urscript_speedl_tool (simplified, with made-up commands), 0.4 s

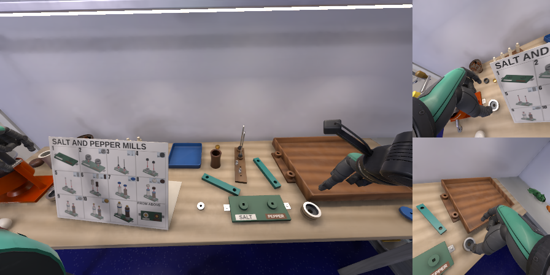R 343 336 238, -12 98 16, 81 1 58, 44, tips 15 6 125, 15 87 126, 6 44 74, -10 40 66, -21 39 60. L -555 279 287, 13 99 3, 19 0 -98, 44, tips 15 -6 125, 15 -87 126, 6 -44 74, -10 -40 66, -21 -39 60. Base. Camera 505, -1 61 80, 100 2 0

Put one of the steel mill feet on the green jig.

right: speedl(in_tool([-0.097, -0.028, 0.195, -0.14, -0.05, 0.65]), a=5)
right: rq_move(139)
right: set_thumb([0.000, 0.000, 0.000])
right: set_index([0.000, 0.000, 0.000])
right: set_middle([0.000, 0.000, 0.000])
right: set_ring([0.000, 0.000, 0.000])
right: set_little([0.000, 0.000, 0.000])
left: speedl(in_tool([-0.107, -0.011, 0.218, 0.01, 0.04, -0.13]), a=5)
left: rq_move(139)
left: set_thumb([0.000, 0.000, 0.000])
left: set_index([0.000, 0.000, 0.000])
left: set_middle([0.000, 0.000, 0.000])
left: set_ring([0.000, 0.000, 0.000])
left: set_little([0.000, 0.000, 0.000])
set_base([0.000, 0.000, 0.000])
